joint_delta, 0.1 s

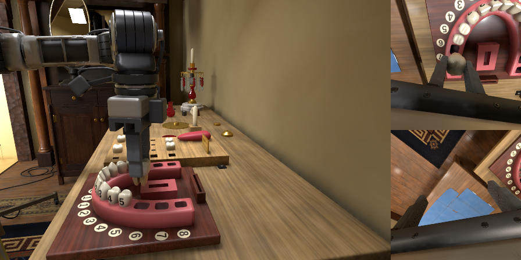R joints 121 28 -94 98 -61 96 -109, 396 -82 287, 0 0 -100, 0 100 0, 110. L joints 93 36 -90 81 92 -92 67, 519 192 131, 0 0 -100, -37 93 0, 30. Torso joints 422. Base. Camera 779 -109 298, -44 86 -26, 89 46 1

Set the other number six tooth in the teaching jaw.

L500496501498499502507470
